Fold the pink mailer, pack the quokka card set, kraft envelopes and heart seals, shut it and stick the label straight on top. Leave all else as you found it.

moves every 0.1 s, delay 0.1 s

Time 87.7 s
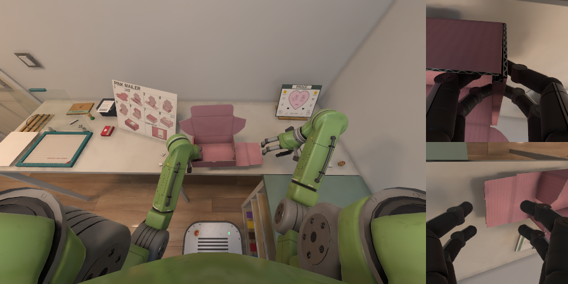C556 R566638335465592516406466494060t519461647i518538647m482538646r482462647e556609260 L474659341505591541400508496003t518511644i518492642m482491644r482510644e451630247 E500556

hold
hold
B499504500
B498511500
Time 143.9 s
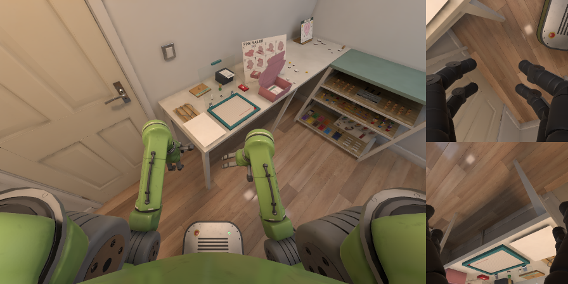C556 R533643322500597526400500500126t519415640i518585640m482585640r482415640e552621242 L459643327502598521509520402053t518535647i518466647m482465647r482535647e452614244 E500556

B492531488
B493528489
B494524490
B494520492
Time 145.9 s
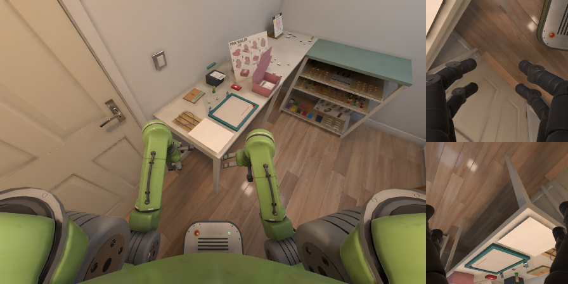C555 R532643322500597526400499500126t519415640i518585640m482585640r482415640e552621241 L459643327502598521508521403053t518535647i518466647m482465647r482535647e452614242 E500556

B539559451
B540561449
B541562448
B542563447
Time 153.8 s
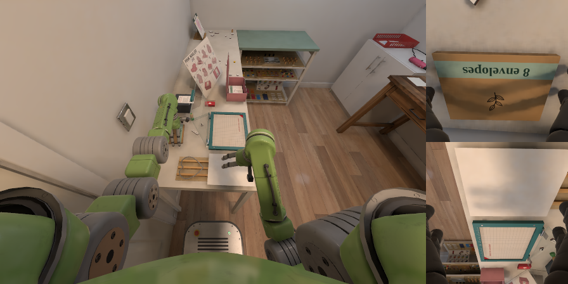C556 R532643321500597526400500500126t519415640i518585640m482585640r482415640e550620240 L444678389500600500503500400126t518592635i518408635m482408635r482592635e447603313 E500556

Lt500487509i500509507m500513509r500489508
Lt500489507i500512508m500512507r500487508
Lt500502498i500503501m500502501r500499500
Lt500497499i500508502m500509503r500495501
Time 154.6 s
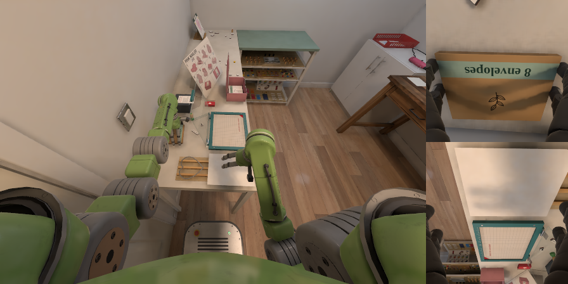C556 R532643321500597526400500500126t519415640i518585640m482585640r482415640e550620240 L444678389500600500503500400126t518580642i518421643m482421643r482581642e447603313 E500556

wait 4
L500497498
L500492498
L500481498e500498499
L500467498m500518506e500495497
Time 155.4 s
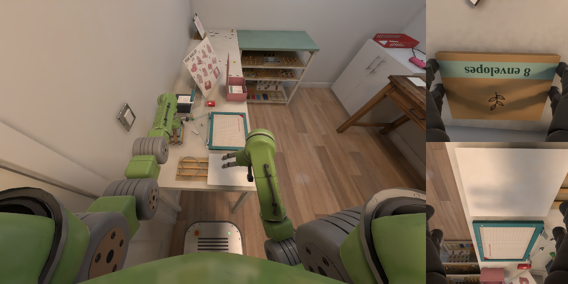C556 R532643321500597526400500500126t519415640i518585640m482585640r482415640e550620240 L444676389500600500503500400126t518580643i518421643m482421643r482580642e447603312 E500556

L500459489e500499491
L501461475
L501469460500502500500
L501476450500504501500
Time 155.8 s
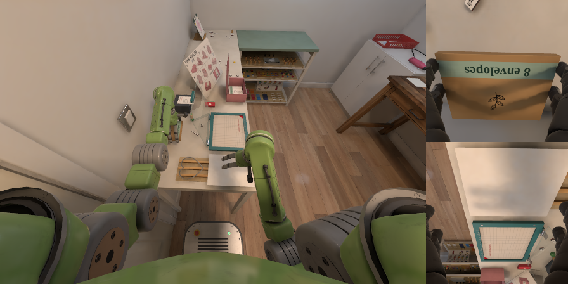C556 R532644321500597526400500500126t519415640i518585640m482585640r482415640e550621240 L444662383500600501503501400126t518580643i518421643m482421643r482580642e447605307 E500556

L501480444500505501500
L502482443499506501500
L503482443499509501500
L506483443500513501500
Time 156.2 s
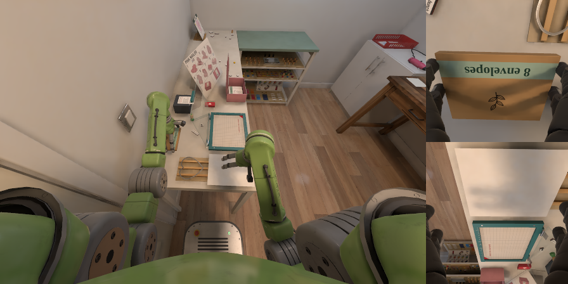C556 R532644321500597526400500500126t519415640i518585640m482585640r482415640e550621240 L444654361499600503495503400126t518580643i518421643m482421643r482580642e448611288 E500556

L510483444501519502500m500517505r500481506
L515484445501527504500
L518486450502533505500
L521489457503537505500
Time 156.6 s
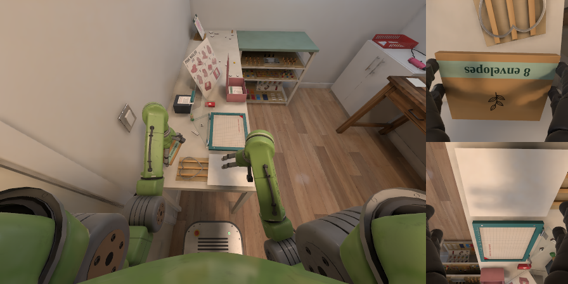C556 R532644322500597526400500500126t519415640i518585640m482585640r482415640e550621241 L449647339496600507464505407126t518580643i518421643m482421643r482580642e450613266 E500556

L522493467503539505500
L522496476503540505500
L521499482504540505500e499509478
L521500486504540506500e497507480
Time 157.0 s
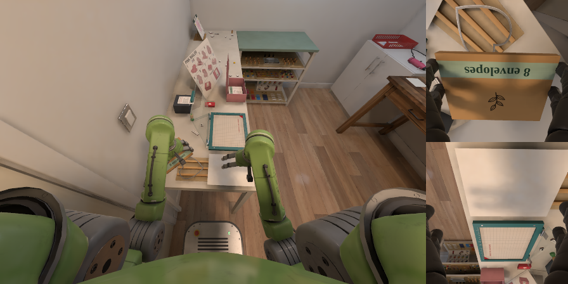C555 R532644322500597526400500500126t519415640i518585640m482585640r482415640e550621241 L458643327495598517420506440126t518580643i518421643m482421643r482580642e451617251 E500556

Re500500501 L521501488504540506500e497508483
L521500489505540505500
L516500492504531504500e497506488
L508499496502516502500e498500494
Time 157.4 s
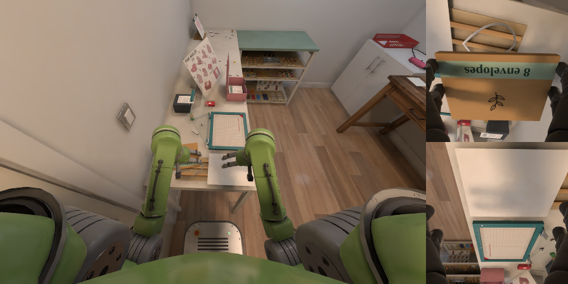C556 R532643322500597526400500500126t519415640i518585640m482585640r482415640e550620241 L466642323499597526400501493126t518580643i518420643m482421643r482580642e450620243 E500556

Le500498498
hold
hold
hold
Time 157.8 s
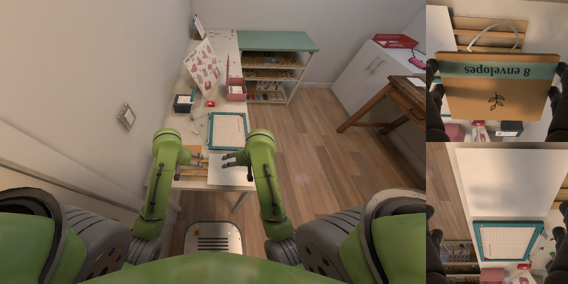C556 R532643322500597526400500500126t519415640i518585640m482585640r482415640e550620241 L467643322500596526400500500126t518580643i518421643m482421643r482580642e449620241 E500556

hold
L500500499
hold
L500500500t500488504m500516505r500480506
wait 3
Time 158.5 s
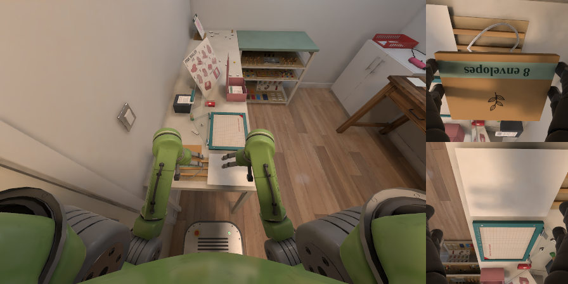C556 R532643322500597526400500500126t519415640i518585640m482585640r482415640e550620241 L467643322500596526400500500126t518579643i518420642m482420642r482579643e449620242 E500556

B498497503
B495491507
B491484513
B487478518
B484472523
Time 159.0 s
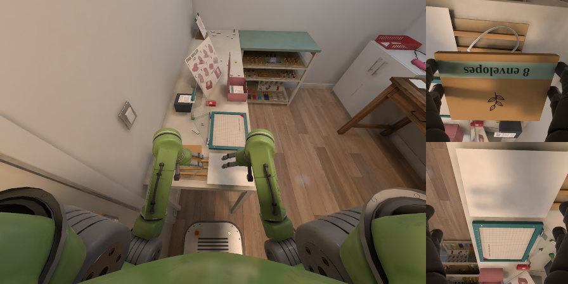C556 R533643321500597526400500500126t519415640i518585640m482585640r482415640e552620240 L468643322500597526400500500126t518579643i518420642m482420642r482579643e451620241 E500556

B481466527
B478460532
B475455536
B472450540
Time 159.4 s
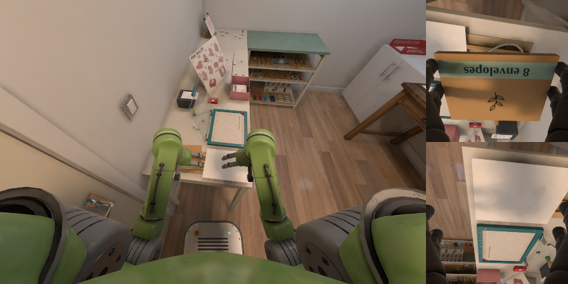C556 R533643322500597526400500500126t519415640i518585640m482585640r482415640e551620240 L468643322500596526400500500126t518579643i518420642m482420642r482579643e450620241 E500556

B470446544
B469442547
B468439549
B467437550
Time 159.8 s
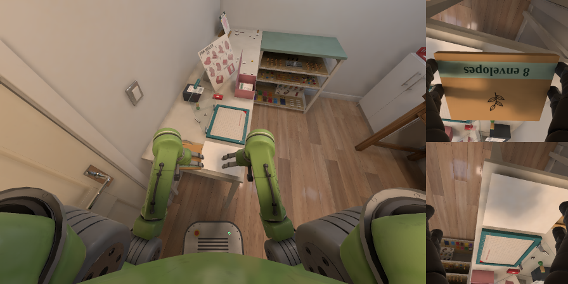C555 R533643322500597526400500500126t519415640i518585640m482585640r482415640e551620241 L468643322500596526400500500126t518579643i518420642m482420642r482579643e450620242 E500556

B465435553
B465433554
B465433554
B465433553
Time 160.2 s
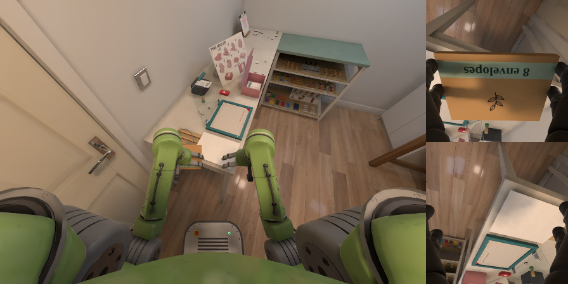C555 R533643322500597526400500500126t519415640i518585640m482585640r482415640e550620241 L467643322500596526400500500126t518579643i518420642m482420642r482579643e450620242 E500556

B465435553
B465436551
B467439550
B468441547
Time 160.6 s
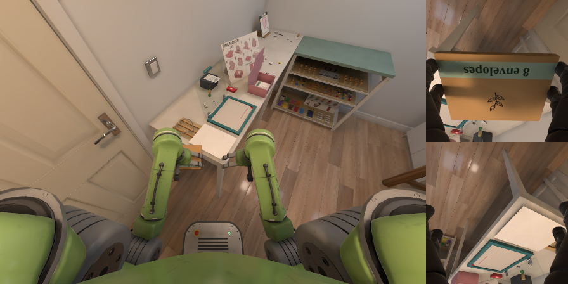C555 R532643322500597526400500500126t519415640i518585640m482585640r482415640e550620241 L467643323500596526400500500126t518579643i518420642m482420642r482579643e449620242 E500556

B470445545
B472448541
B474453538
B477458534
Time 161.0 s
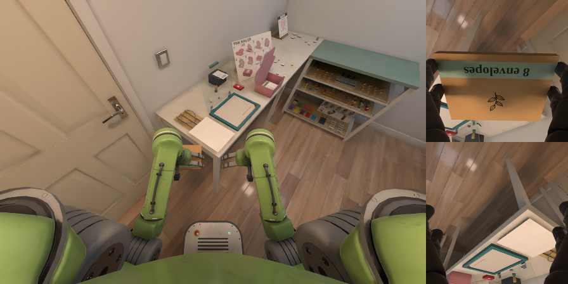C555 R532643322500597526400500500126t519415640i518585640m482585640r482415640e550620241 L467643323500596526400500500126t518579643i518420642m482420642r482579643e449620242 E500556

B480464530
B483470525
B486476520
B490482515
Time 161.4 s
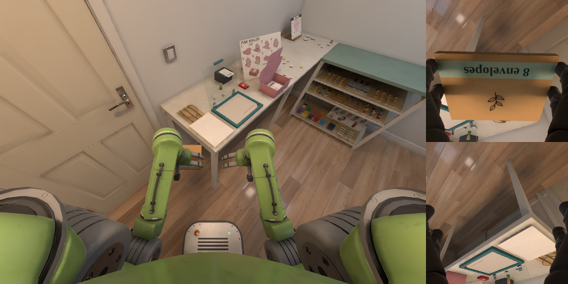C555 R532643322499597526400499500126t519415640i518585640m482585640r482415640e549620241 L467643323500596526400500500126t518579643i518420642m482420642r482579643e448620242 E500556

B493488509
Lt500490503i500518506m500517506r500481506
B500497501
B502496502
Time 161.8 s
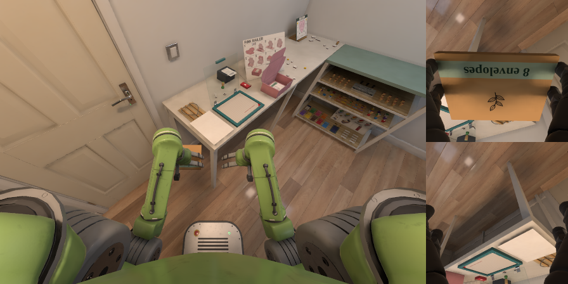C555 R532643322499597526400499500126t519415640i518585640m482585640r482415640e549620241 L467643323500596526400500500126t518579643i518420642m482420642r482579643e448620242 E500556

B503491504
B503487505
B505483507
B506479508
